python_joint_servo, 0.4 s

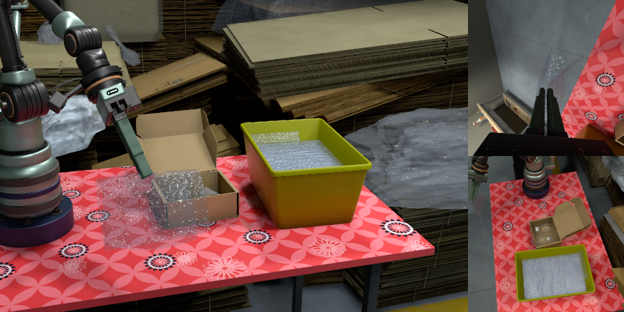R joints 56 -19 135 29 -66, 219 -331 250, 32 -49 -81, -7 84 -53, 4. Camera 143 -1169 605, 24 90 -37, 97 -26 0
arm.servo_j([0.985, -0.339, 2.355, 0.500, -1.147])
arm.gripper.move(0.004)

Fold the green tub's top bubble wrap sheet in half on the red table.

arm.servo_j([1.011, -0.039, 2.504, 0.057, -1.157])
arm.gripper.move(0.006)
